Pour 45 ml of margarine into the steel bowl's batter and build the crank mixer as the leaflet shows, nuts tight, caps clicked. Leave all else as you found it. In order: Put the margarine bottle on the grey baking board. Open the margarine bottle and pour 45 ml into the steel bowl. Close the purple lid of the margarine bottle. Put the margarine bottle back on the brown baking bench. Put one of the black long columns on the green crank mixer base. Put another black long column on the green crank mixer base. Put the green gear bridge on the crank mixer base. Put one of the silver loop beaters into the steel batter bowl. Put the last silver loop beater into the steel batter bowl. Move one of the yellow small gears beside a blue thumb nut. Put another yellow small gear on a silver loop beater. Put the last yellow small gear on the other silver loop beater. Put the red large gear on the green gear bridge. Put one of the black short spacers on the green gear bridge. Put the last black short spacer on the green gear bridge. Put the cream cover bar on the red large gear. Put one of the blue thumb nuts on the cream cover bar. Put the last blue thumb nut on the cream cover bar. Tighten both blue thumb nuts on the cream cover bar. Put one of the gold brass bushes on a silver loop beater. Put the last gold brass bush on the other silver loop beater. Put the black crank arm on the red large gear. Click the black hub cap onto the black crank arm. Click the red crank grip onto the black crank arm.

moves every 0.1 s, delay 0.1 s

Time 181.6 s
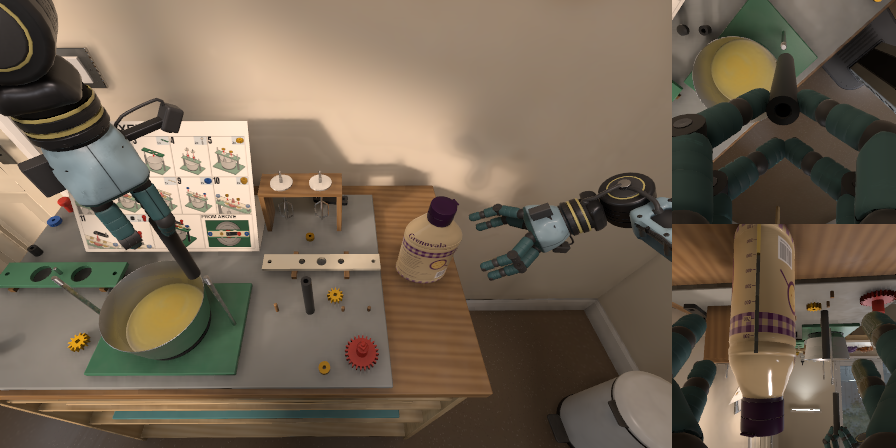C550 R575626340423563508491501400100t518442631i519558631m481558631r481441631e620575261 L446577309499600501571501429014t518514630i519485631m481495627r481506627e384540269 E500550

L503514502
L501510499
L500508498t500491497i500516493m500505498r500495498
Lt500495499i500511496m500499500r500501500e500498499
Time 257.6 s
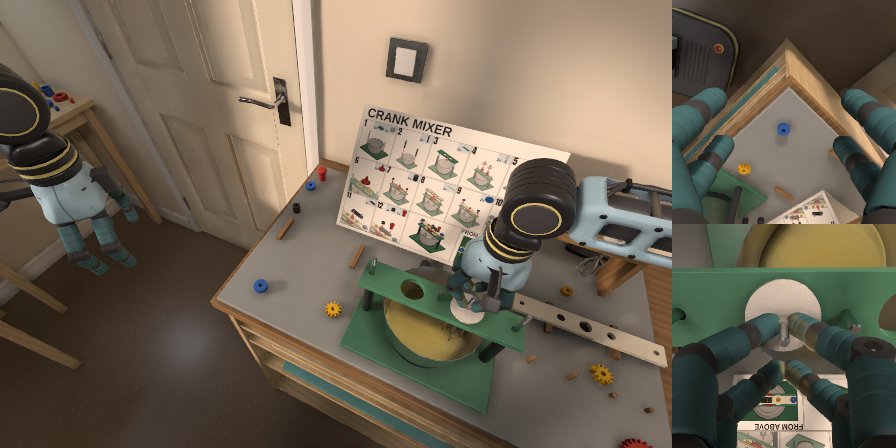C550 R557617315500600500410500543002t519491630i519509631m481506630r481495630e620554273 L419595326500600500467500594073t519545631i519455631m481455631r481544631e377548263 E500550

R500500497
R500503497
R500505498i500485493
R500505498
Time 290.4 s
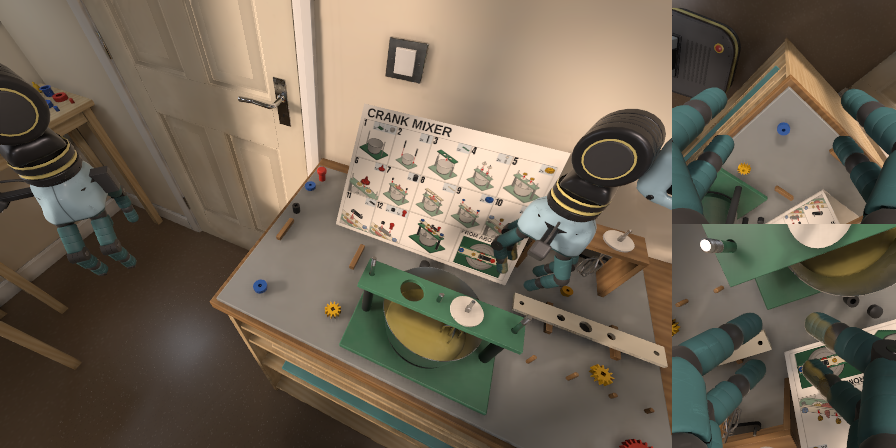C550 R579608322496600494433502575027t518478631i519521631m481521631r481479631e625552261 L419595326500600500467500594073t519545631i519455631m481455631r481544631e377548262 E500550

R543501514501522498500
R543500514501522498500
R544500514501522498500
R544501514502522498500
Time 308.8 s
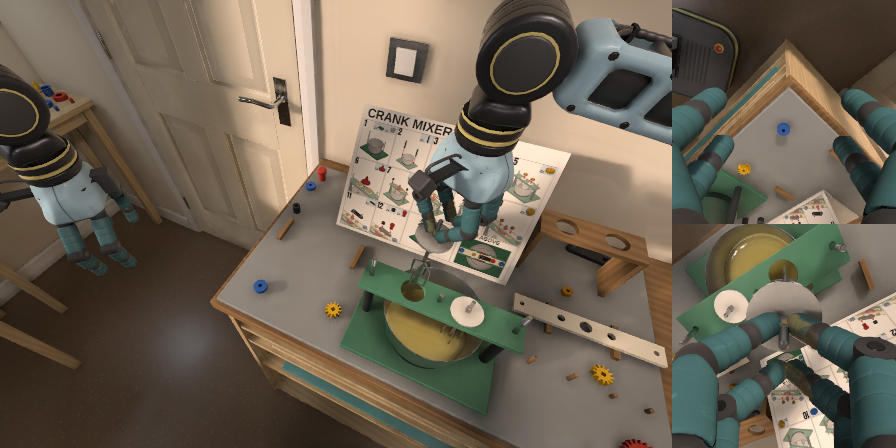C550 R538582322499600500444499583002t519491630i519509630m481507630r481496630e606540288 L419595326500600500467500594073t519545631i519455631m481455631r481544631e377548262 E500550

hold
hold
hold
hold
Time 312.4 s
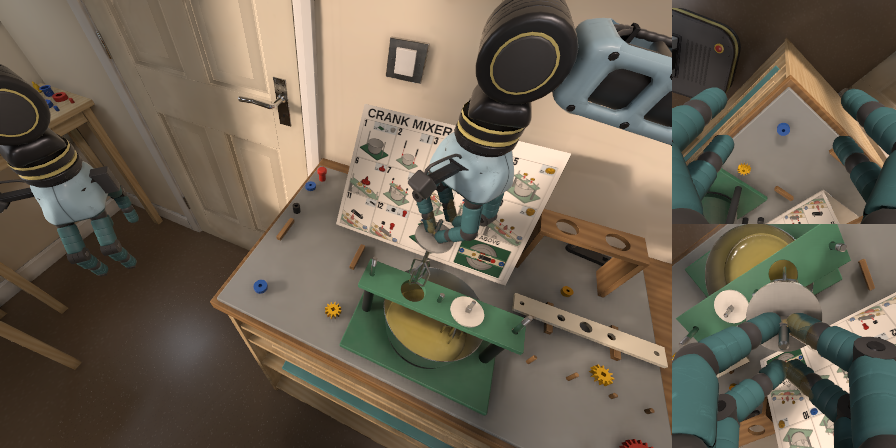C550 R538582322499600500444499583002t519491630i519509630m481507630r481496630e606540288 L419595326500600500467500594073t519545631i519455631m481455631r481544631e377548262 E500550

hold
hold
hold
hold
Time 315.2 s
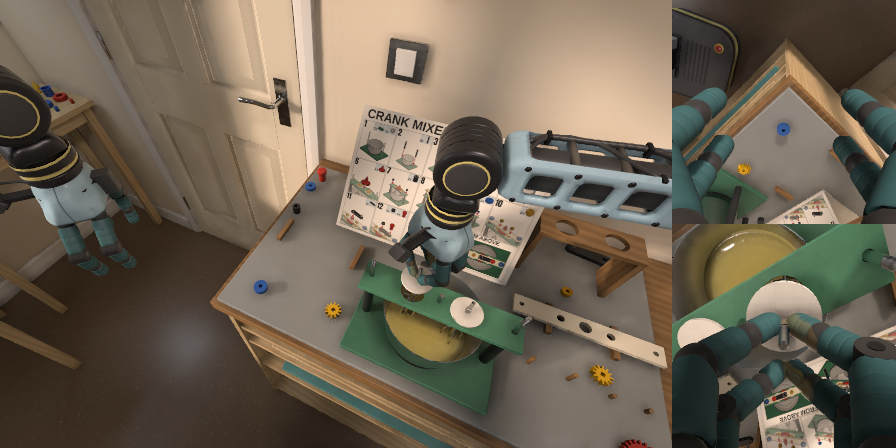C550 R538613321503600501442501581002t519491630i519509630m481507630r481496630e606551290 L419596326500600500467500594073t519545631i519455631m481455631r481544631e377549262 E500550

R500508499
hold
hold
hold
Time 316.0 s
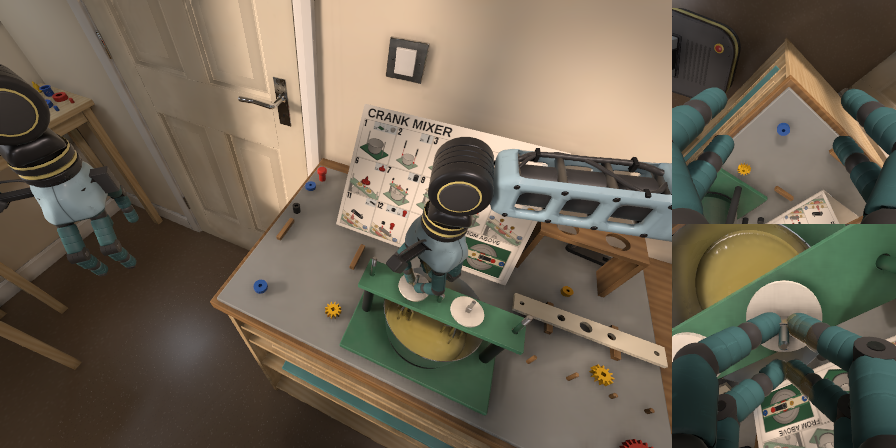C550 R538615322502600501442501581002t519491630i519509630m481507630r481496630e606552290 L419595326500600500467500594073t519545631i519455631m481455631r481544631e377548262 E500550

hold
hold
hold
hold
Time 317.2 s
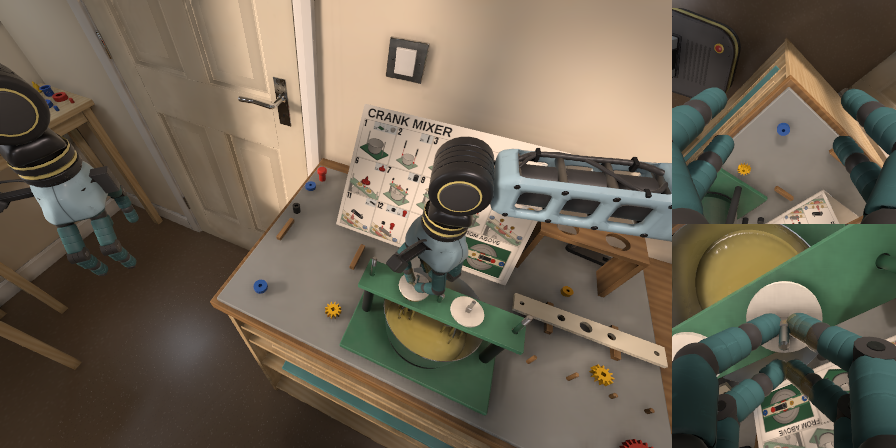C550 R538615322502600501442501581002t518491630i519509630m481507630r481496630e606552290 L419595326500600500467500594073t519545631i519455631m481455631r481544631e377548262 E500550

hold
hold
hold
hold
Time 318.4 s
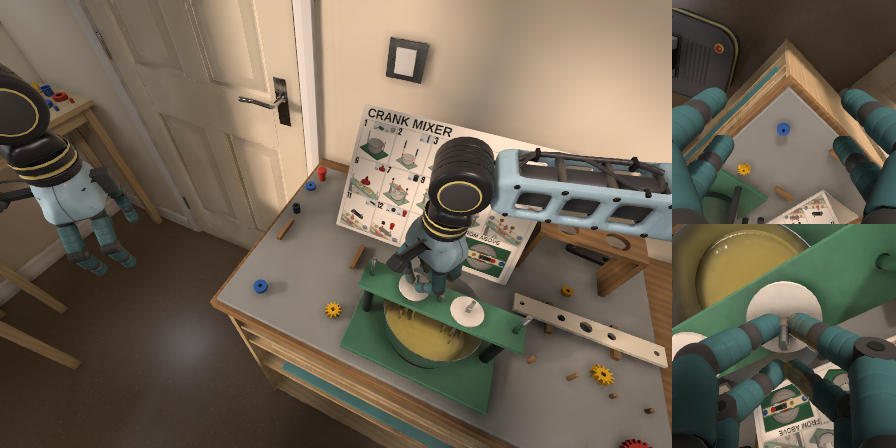C550 R538615322502600501442501581002t518491630i519509630m481507630r481496630e606552290 L419595326500600500467500594073t519545631i519455631m481455631r481544631e377548262 E500550

hold
hold
hold
hold
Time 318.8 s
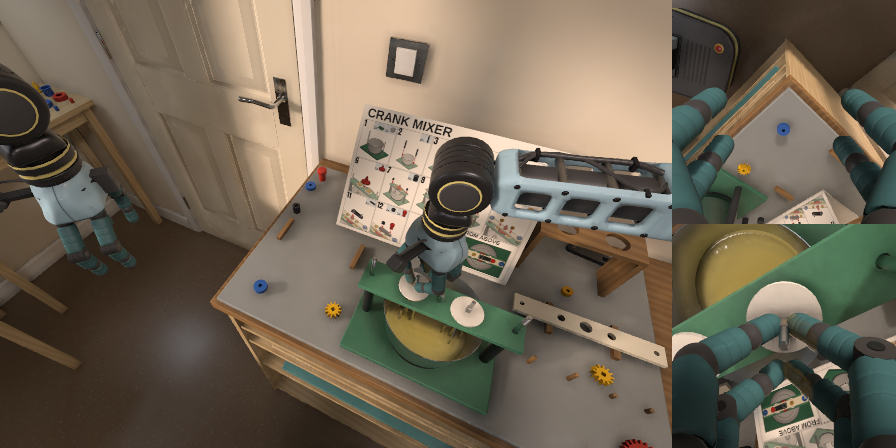C550 R538615322502600501442501581002t518491630i519509630m481507630r481496630e606552290 L419595326500600500467500594073t519545631i519455631m481455631r481544631e377548262 E500550

hold
hold
hold
Rt501509496i499487494
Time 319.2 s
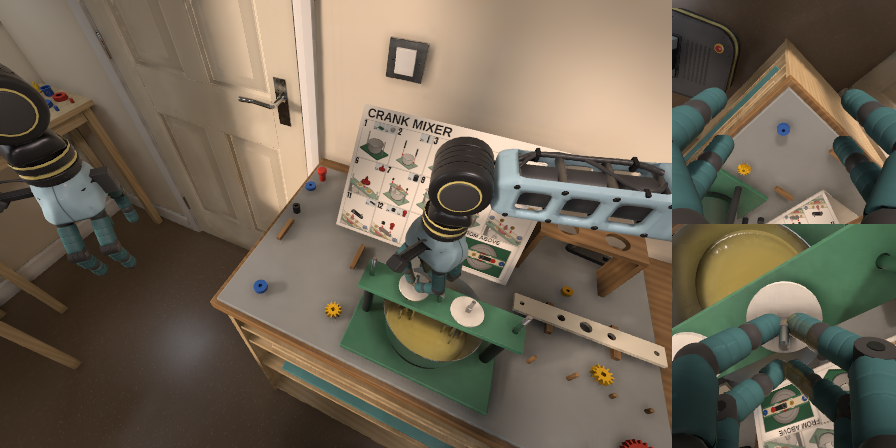C550 R538615322502600501442501581002t518491630i519509630m481507630r481496630e606552290 L419595326500600500467500594073t519545631i519455631m481455631r481544631e377548262 E500550

Ri499487494
Ri499487494
Ri499487494
Ri499487494
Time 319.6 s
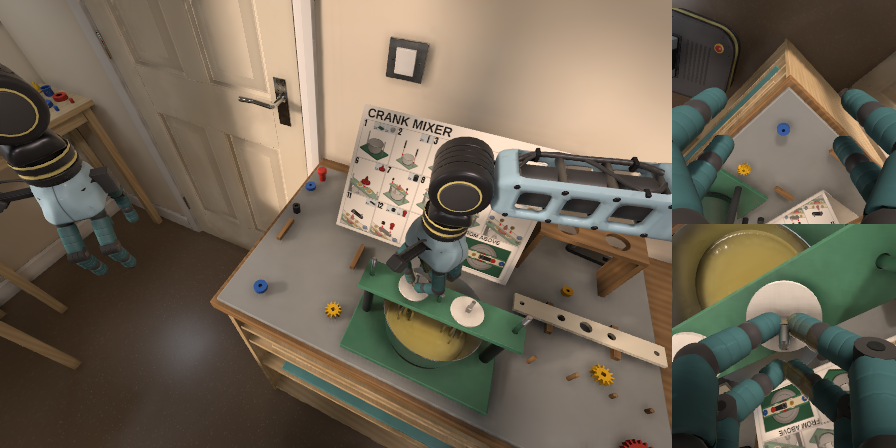C550 R538615322502600501442501581002t519491630i519509630m481507630r481496630e606552290 L419595326500600500467500594073t519545631i519455631m481455631r481544631e377548262 E500550

Ri499487494
Ri499487494
Ri499487494
Ri499487494
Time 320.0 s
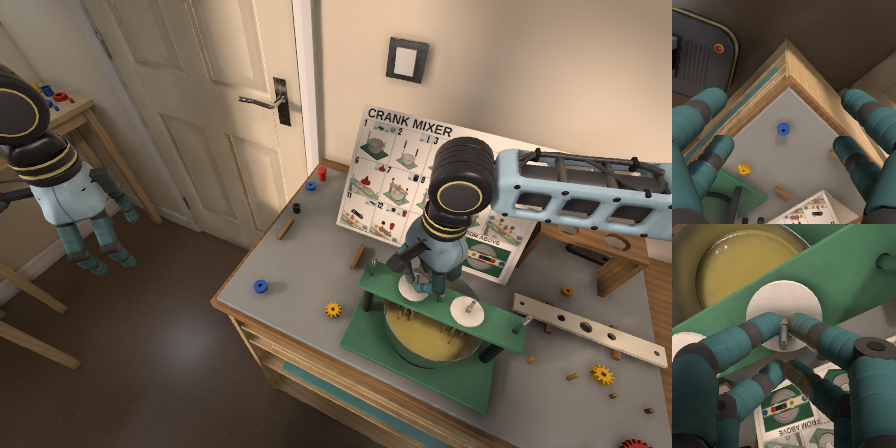C550 R538615322502600501442501581002t519491630i519509630m481507630r481496630e606552290 L419595326500600500467500594073t519545631i519455631m481455631r481544631e377548262 E500550

Ri499487494
Ri499487494
Ri499487494
Ri499487494
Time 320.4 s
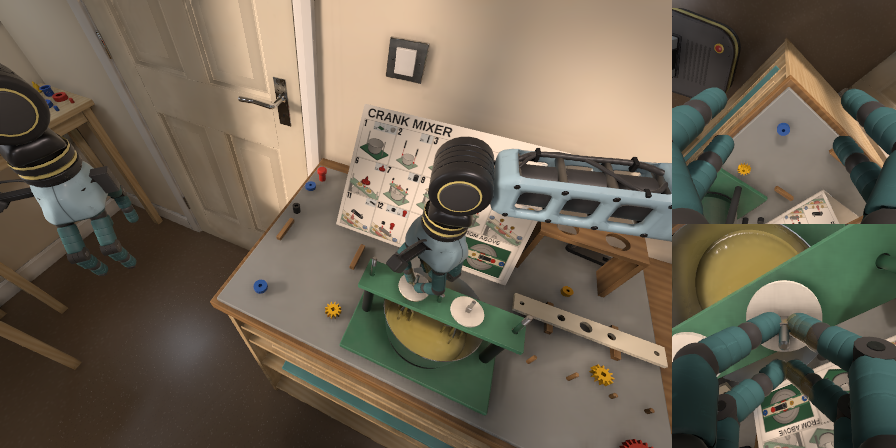C550 R538615322502600501442501581002t519491630i519509630m481507630r481496630e606552290 L419595326500600500467500594073t519545631i519455631m481455631r481544631e377548262 E500550

Ri499487494
Ri499487494
Ri499487494
Ri499487494
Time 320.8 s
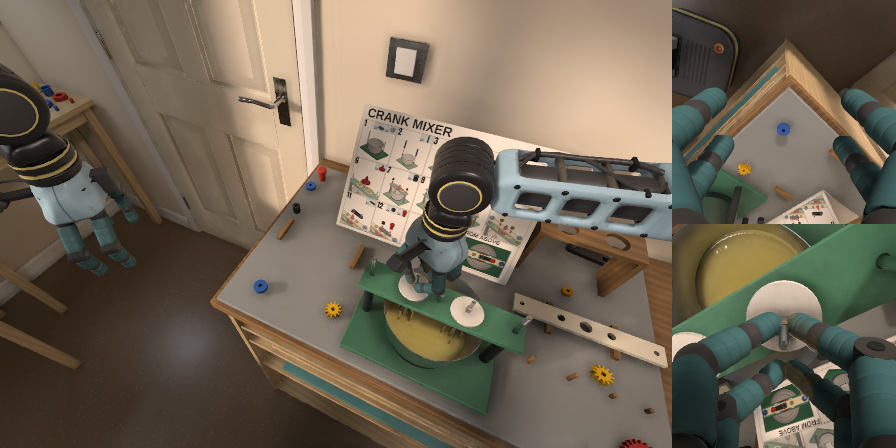C550 R538615322502600501442501581002t519491630i519509630m481507630r481496630e606552290 L419595326500600500467500594073t519545631i519455631m481455631r481544631e377548262 E500550

Ri499487494
Ri499487494
hold
hold
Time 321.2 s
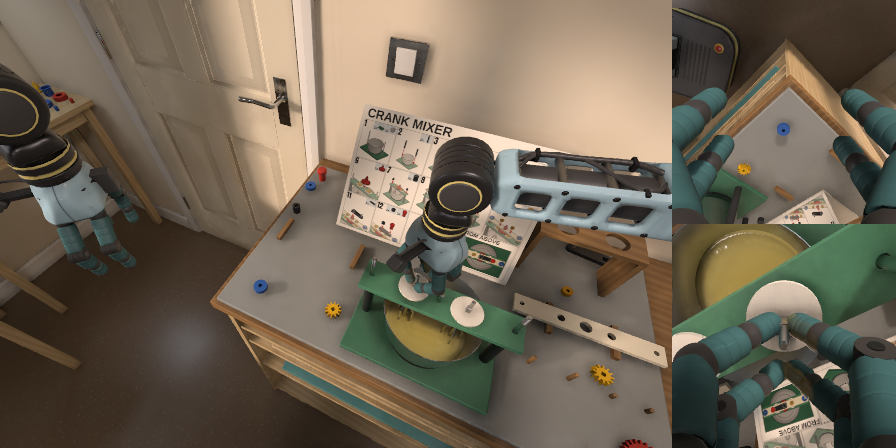C550 R538615322502600501442501581002t519491630i519509630m481507630r481496630e606552290 L419595326500600500467500594073t519545631i519455631m481455631r481544631e377548262 E500550

hold
hold
hold
hold
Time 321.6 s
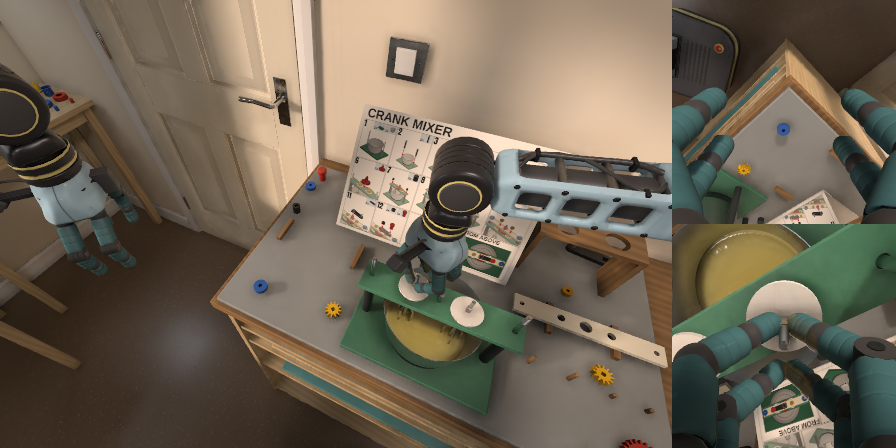C550 R538615322502600501442501581002t519491630i519509630m481507630r481496630e606552290 L419595326500600500467500594073t519545631i519455631m481455631r481544631e377548262 E500550

hold
hold
hold
hold
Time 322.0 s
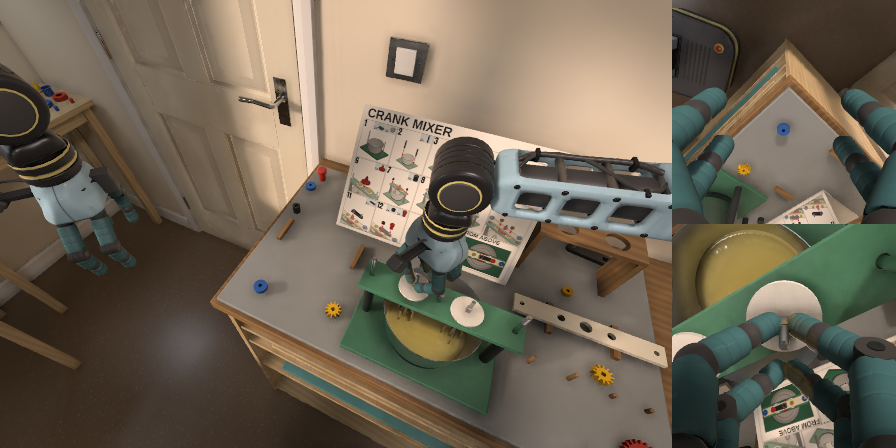C550 R538615322502600501442501581002t519491630i519509630m481507630r481496630e606552290 L419595326500600500467500594073t519545631i519455631m481455631r481544631e377548262 E500550

hold
hold
hold
hold
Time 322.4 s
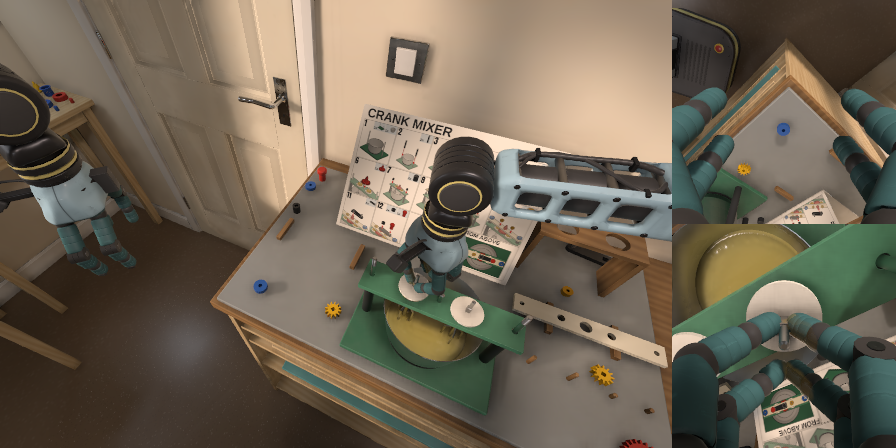C550 R538615322502600501442501581002t519491630i519509630m481507630r481496630e606552290 L419595326500600500467500594073t519545631i519455631m481455631r481544631e377548262 E500550

hold
hold
hold
hold
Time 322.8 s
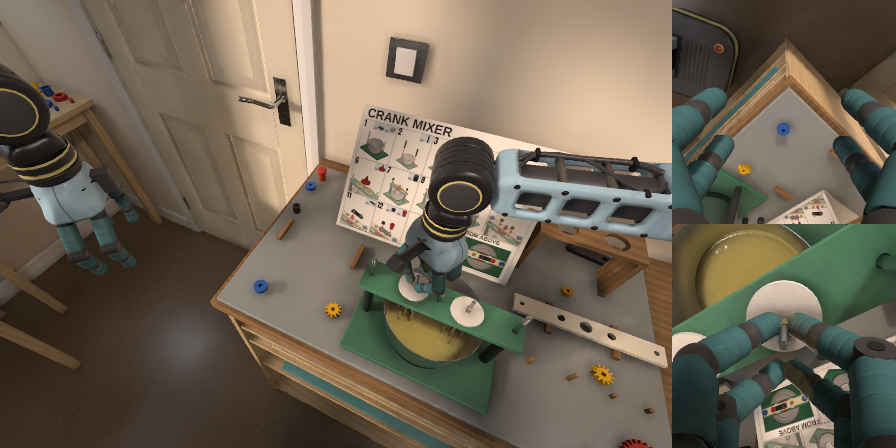C550 R538615322502600501442501581002t519491630i519509630m481507630r481496630e606552290 L419595326500600500467500594073t519545631i519455631m481455631r481544631e377548262 E500550

hold
hold
hold
hold
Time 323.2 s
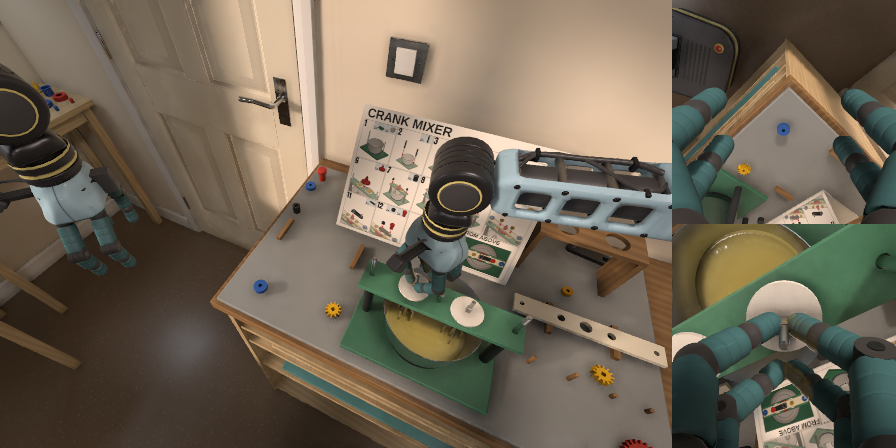C550 R538615322502600501442501581002t519491630i519509630m481507630r481496630e606552290 L419595326500600500467500594073t519545631i519455631m481455631r481544631e377548262 E500550

hold
hold
hold
hold
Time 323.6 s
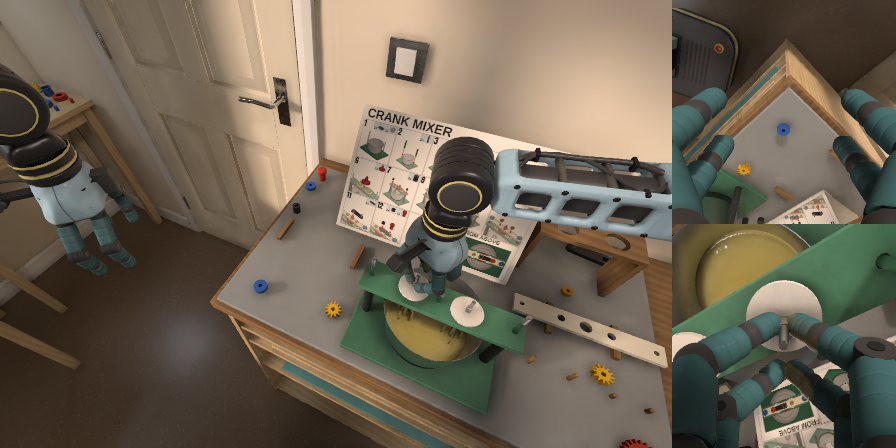C550 R538615322502600501442501581002t519491630i519509630m481507630r481496630e606552290 L419595326500600500467500594073t519545631i519455631m481455631r481544631e377548262 E500550

hold
hold
hold
hold
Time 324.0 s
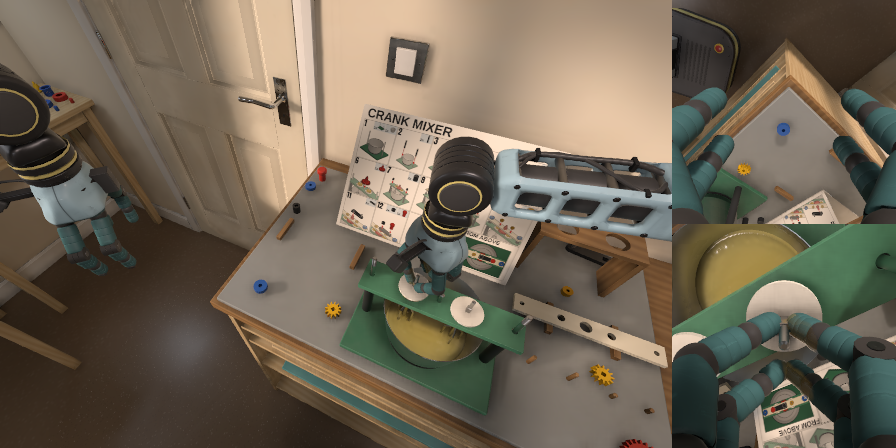C550 R538615322502600501442501581002t519491630i519509630m481507630r481496630e606552290 L419595326500600500467500594073t519545631i519455631m481455631r481544631e377548262 E500550

hold
hold
hold
hold
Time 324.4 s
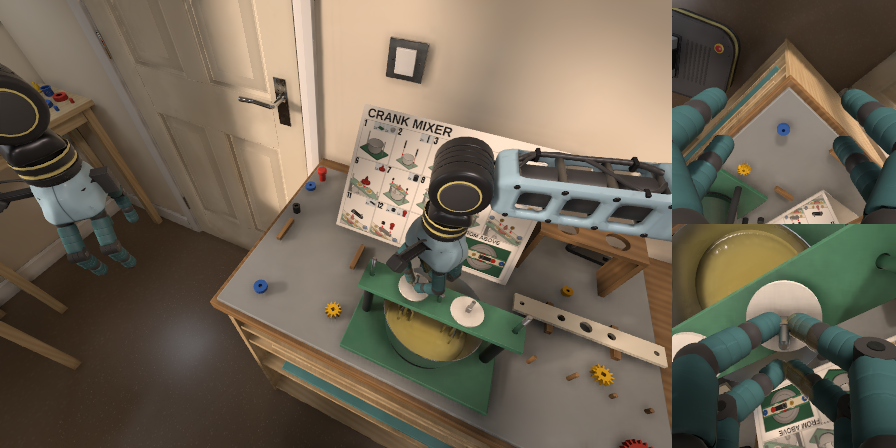C550 R538615322502600501442501581002t519491630i519509630m481507630r481496630e606552290 L419595326500600500467500594073t519545631i519455631m481455631r481544631e377548262 E500550

hold
hold
hold
hold
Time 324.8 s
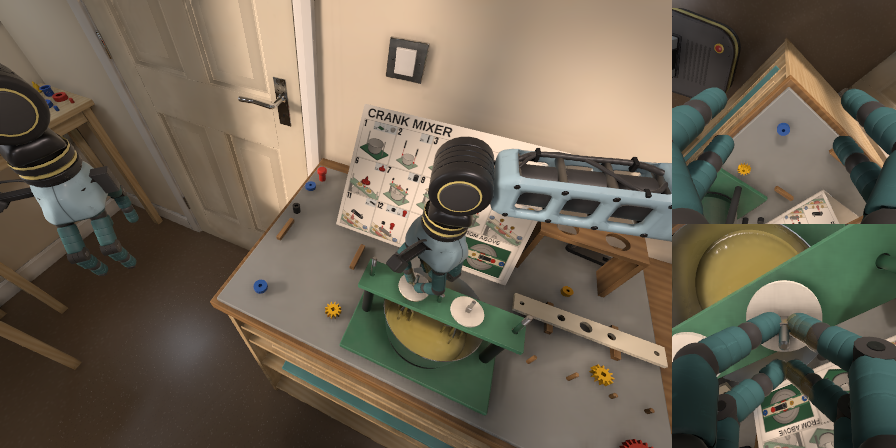C550 R538615322502600501442501581002t519491630i519509630m481507630r481496630e606552290 L419595326500600500467500594073t519545631i519455631m481455631r481544631e377548262 E500550

hold
hold
hold
hold
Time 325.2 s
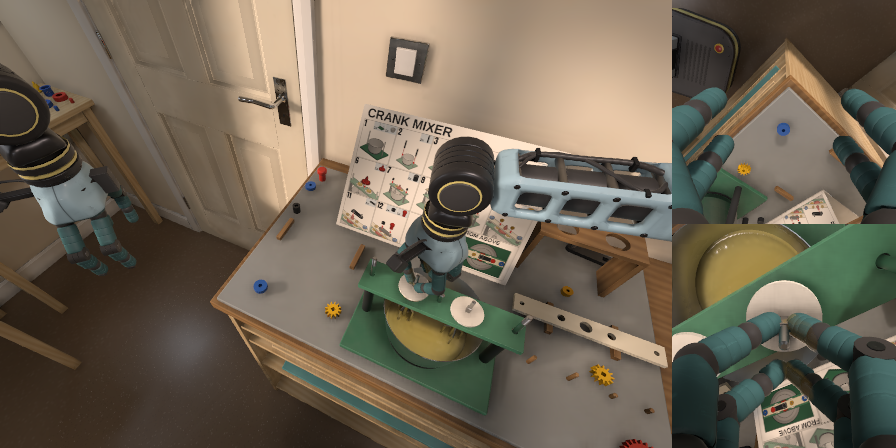C550 R538615322502600501442501581002t519491630i519509630m481507630r481496630e606552290 L419595326500600500467500594073t519545631i519455631m481455631r481544631e377548262 E500550

hold
hold
hold
hold
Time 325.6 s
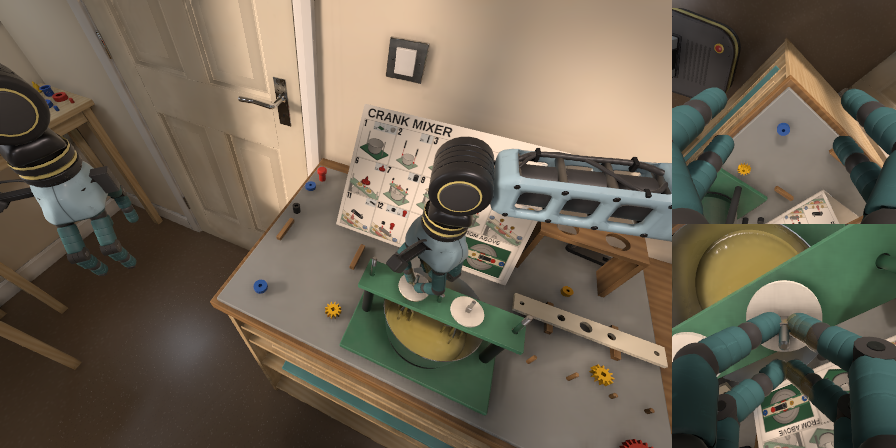C550 R538615322502600501442501581002t519491630i519509630m481507630r481496630e606552290 L419595326500600500467500594073t519545631i519455631m481455631r481544631e377548262 E500550

hold
hold
hold
hold
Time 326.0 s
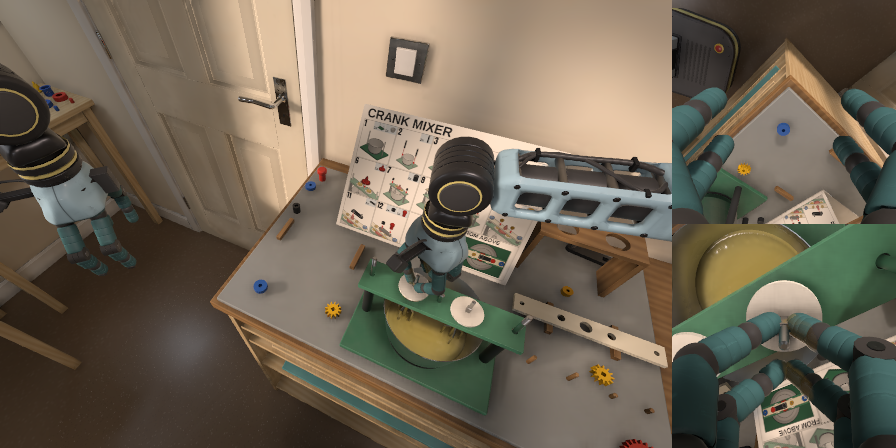C550 R538615322502600501442501581002t519491630i519509630m481507630r481496630e606552290 L419595326500600500467500594073t519545631i519455631m481455631r481544631e377548262 E500550

hold
hold
hold
hold
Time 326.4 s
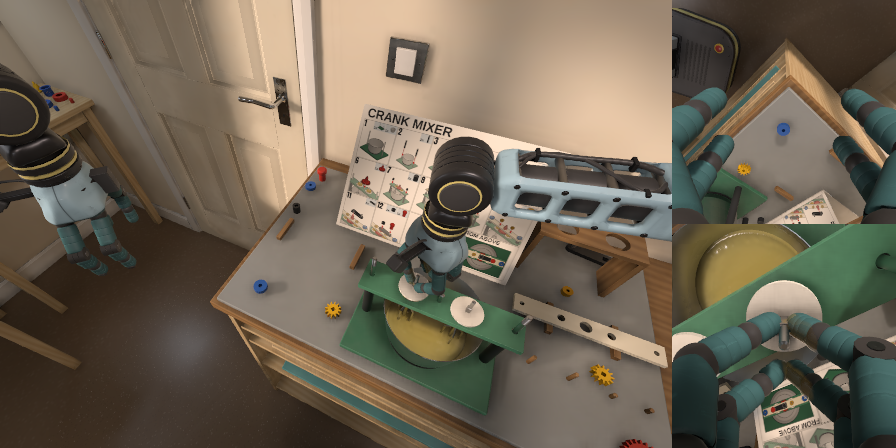C550 R538615322502600501442501581002t519491630i519509630m481507630r481496630e606552290 L419595326500600500467500594073t519545631i519455631m481455631r481544631e377548262 E500550

hold
hold
hold
hold
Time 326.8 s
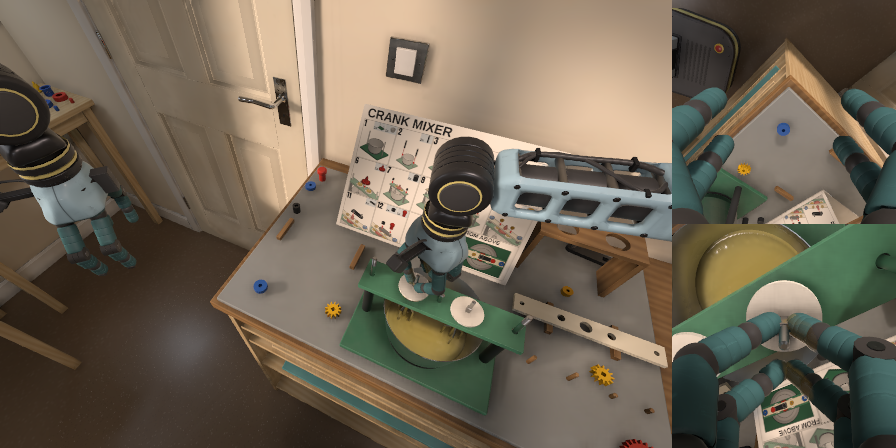C550 R538615322502600501442501581002t519491630i519509630m481507630r481496630e606552290 L419595326500600500467500594073t519545631i519455631m481455631r481544631e377548262 E500550

hold
hold
hold
hold
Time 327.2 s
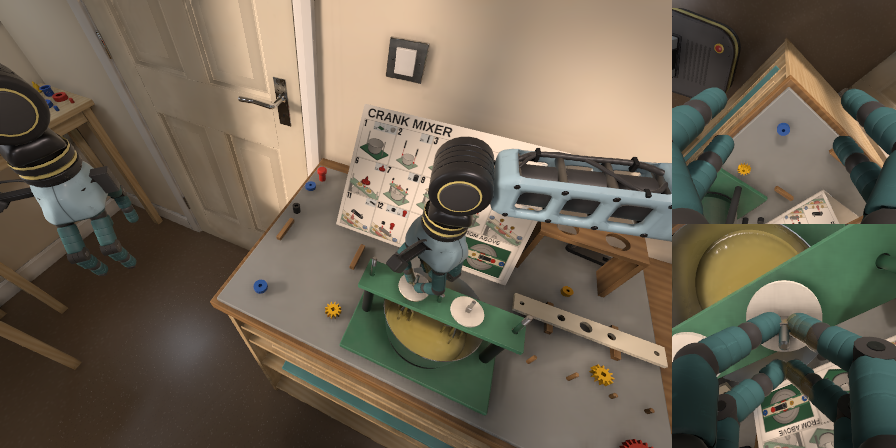C550 R538615322502600501442501581002t519491630i519509630m481507630r481496630e606552290 L419595326500600500467500594073t519545631i519455631m481455631r481544631e377548262 E500550

hold
hold
hold
hold
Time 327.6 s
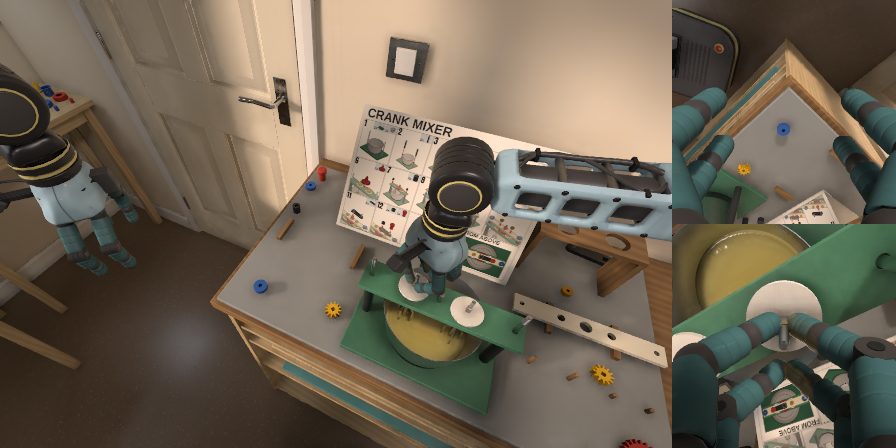C550 R538615322502600501442501581002t519491630i519509630m481507630r481496630e606552290 L419595326500600500467500594073t519545631i519455631m481455631r481544631e377548262 E500550

hold
hold
hold
hold
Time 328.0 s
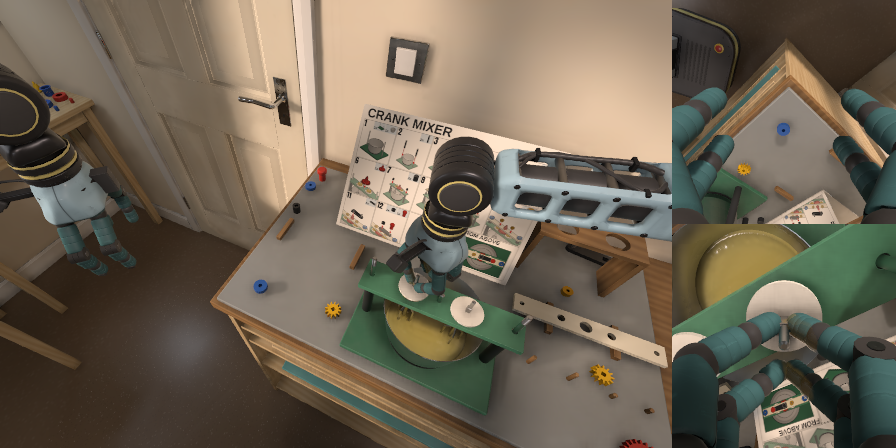C550 R538615322502600501442501581002t519491630i519509630m481507630r481496630e606552290 L419595326500600500467500594073t519545631i519455631m481455631r481544631e377548262 E500550

hold
hold
hold
hold
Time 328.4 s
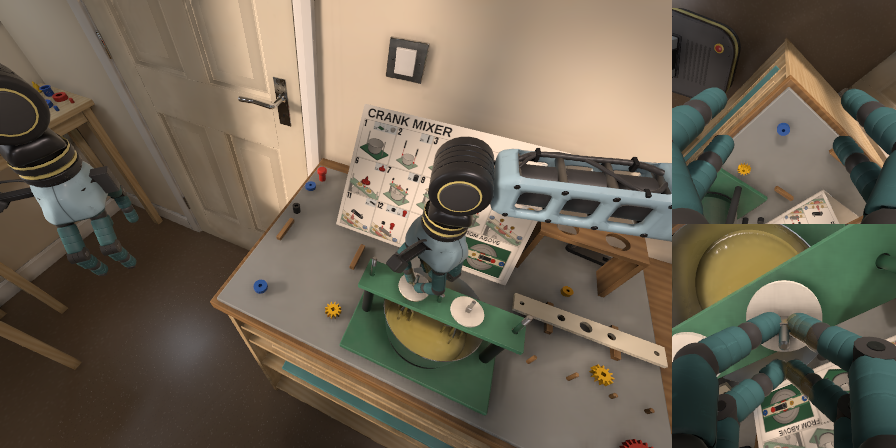C550 R538615322502600501442501581002t519491630i519509630m481507630r481496630e606552290 L419595326500600500467500594073t519545631i519455631m481455631r481544631e377548262 E500550

hold
hold
hold
hold
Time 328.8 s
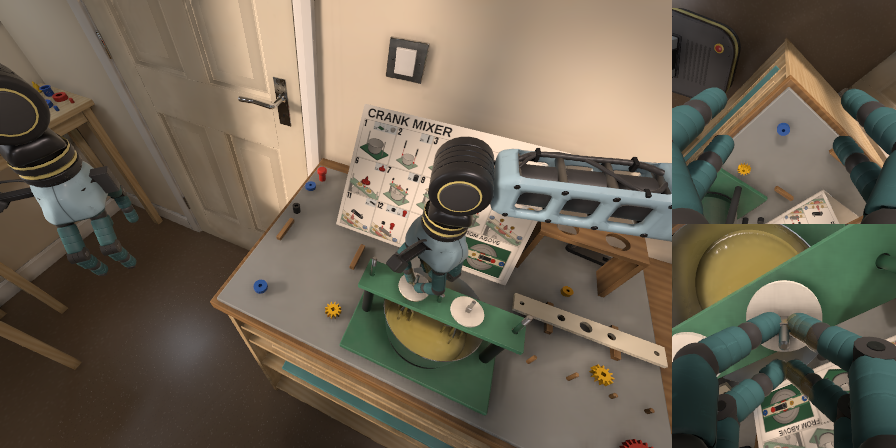C550 R538615322502600501442501581002t519491630i519509630m481507630r481496630e606552290 L419595326500600500467500594073t519545631i519455631m481455631r481544631e377548262 E500550

hold
hold
hold
hold
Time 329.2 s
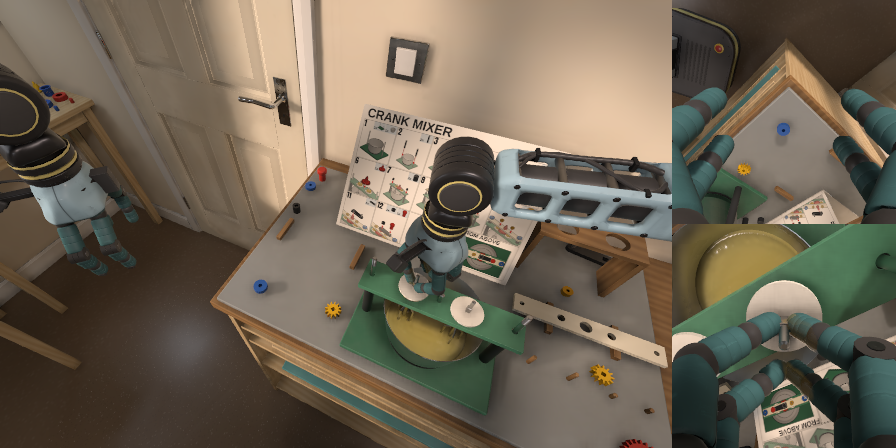C550 R538615322502600501442501581002t519491630i519509630m481507630r481496630e606552290 L419595326500600500467500594073t519545631i519455631m481455631r481544631e377548262 E500550

hold
hold
hold
hold
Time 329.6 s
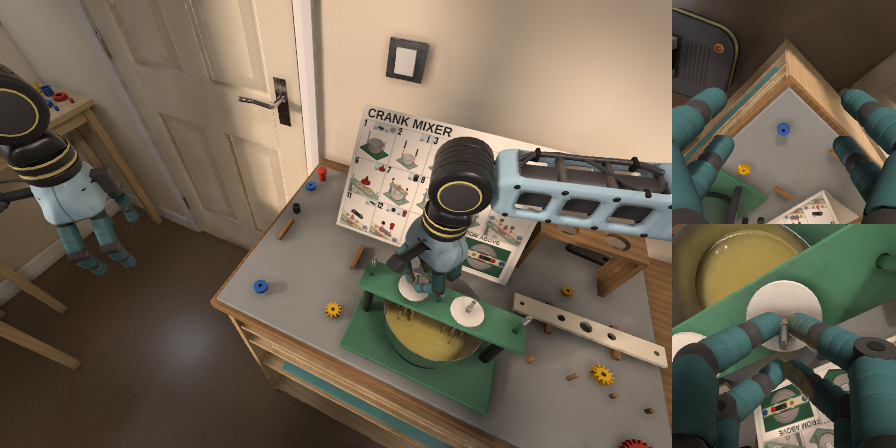C550 R538615322502600501442501581002t519491630i519509630m481507630r481496630e606552290 L419595326500600500467500594073t519545631i519455631m481455631r481544631e377548262 E500550

hold
hold
hold
hold
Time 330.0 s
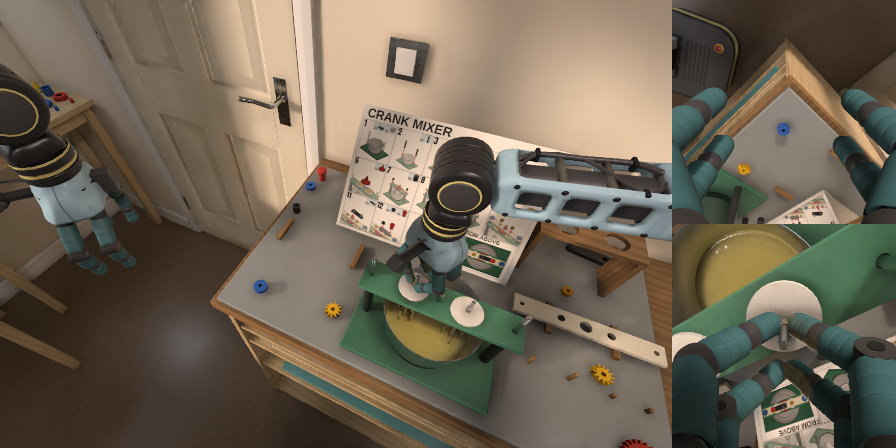C550 R538615322502600501442501581002t519491630i519509630m481507630r481496630e606552290 L419595326500600500467500594073t519545631i519455631m481455631r481544631e377548262 E500550

hold
hold
hold
hold
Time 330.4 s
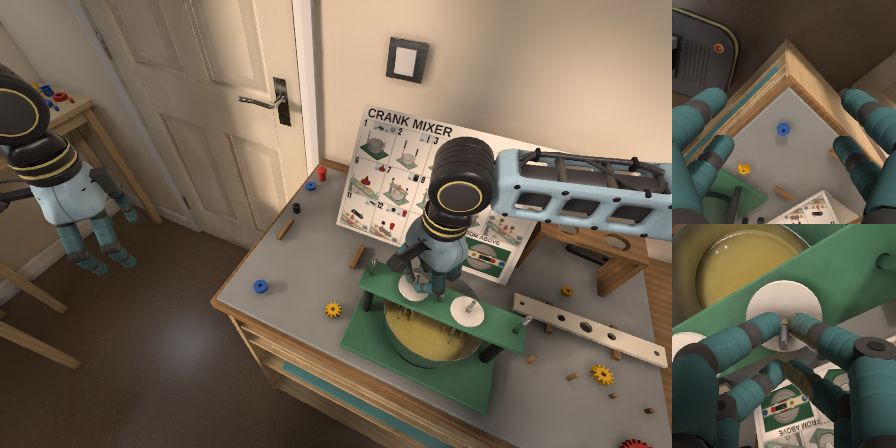C550 R538615322502600501442501581002t519491630i519509630m481507630r481496630e606552290 L419595326500600500467500594073t519545631i519455631m481455631r481544631e377548262 E500550

hold
hold
hold
hold
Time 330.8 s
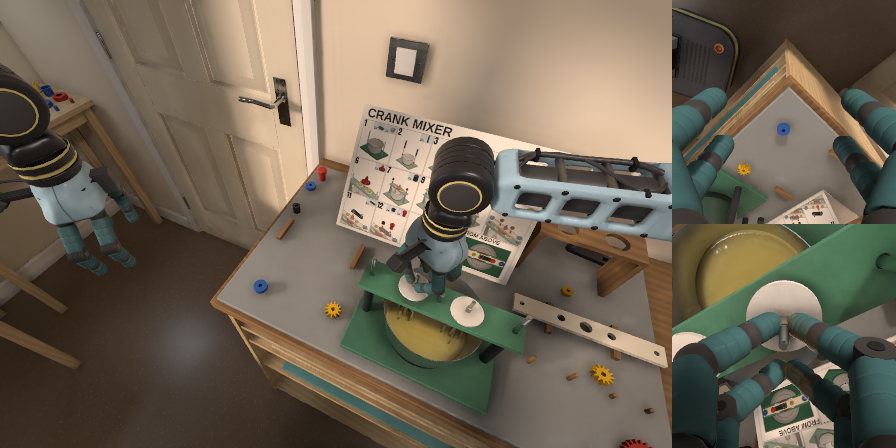C550 R538615322502600501442501581002t519491630i519509630m481507630r481496630e606552290 L419595326500600500467500594073t519545631i519455631m481455631r481544631e377548262 E500550

hold
hold
hold
hold
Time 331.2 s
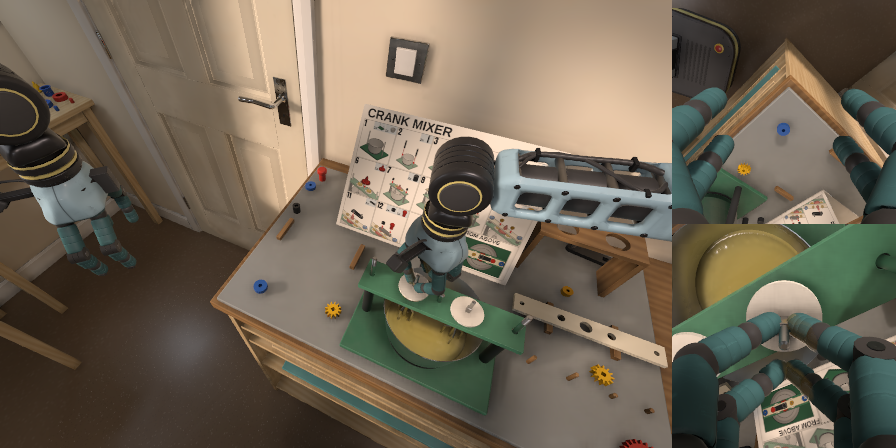C550 R538615322502600501442501581002t519491630i519509630m481507630r481496630e606552290 L419595326500600500467500594073t519545631i519455631m481455631r481544631e377548262 E500550

hold
hold
hold
hold
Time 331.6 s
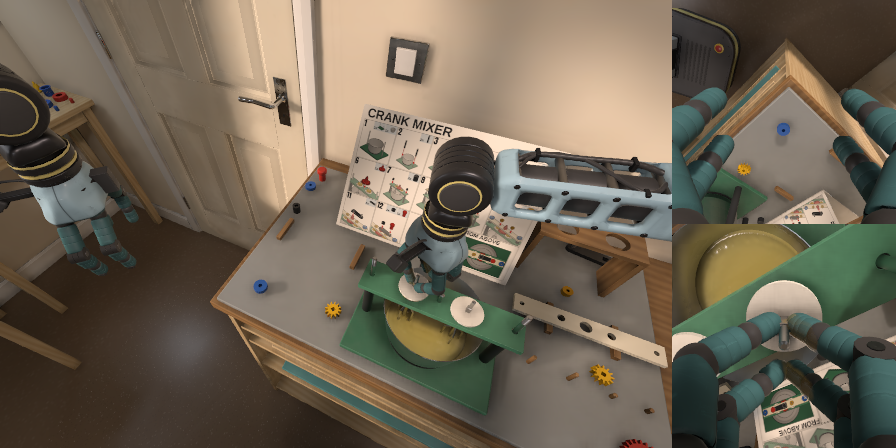C550 R538615322502600501442501581002t519491630i519509630m481507630r481496630e606552290 L419595326500600500467500594073t519545631i519455631m481455631r481544631e377548262 E500550

hold
hold
hold
hold
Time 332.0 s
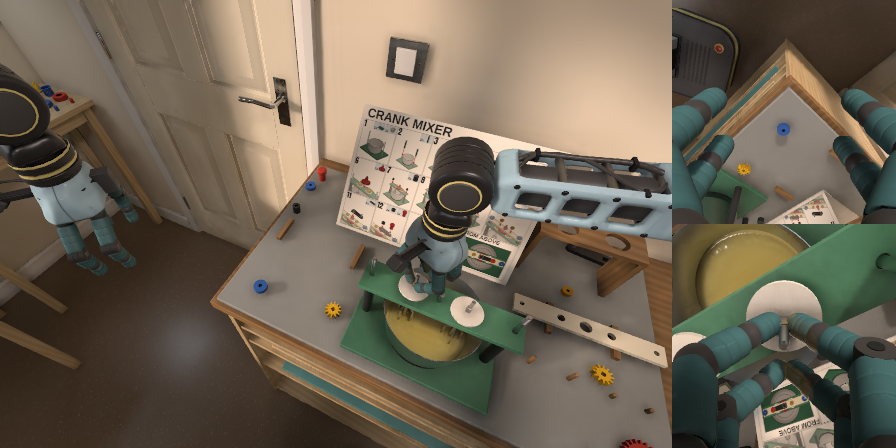C550 R538615322502600501442501581002t519491630i519509630m481507630r481496630e606552290 L419595326500600500467500594073t519545631i519455631m481455631r481544631e377548262 E500550

hold
hold
hold
hold
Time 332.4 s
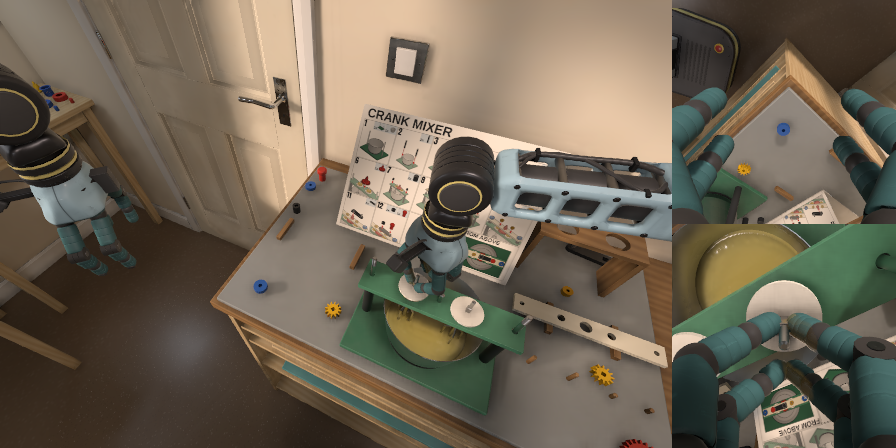C550 R538615322502600501442501581002t519491630i519509630m481507630r481496630e606552290 L419595326500600500467500594073t519545631i519455631m481455631r481544631e377548262 E500550

hold
hold
hold
hold
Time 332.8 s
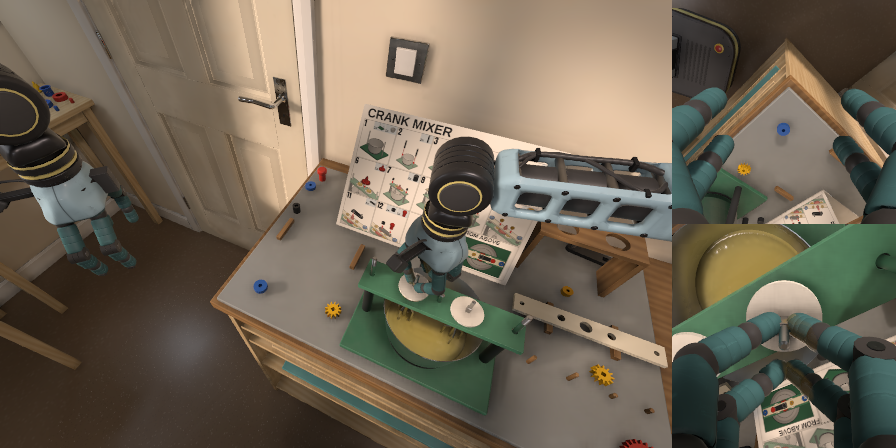C550 R538615322502600501442501581002t519491630i519509630m481507630r481496630e606552290 L419595326500600500467500594073t519545631i519455631m481455631r481544631e377548262 E500550

hold
hold
hold
hold
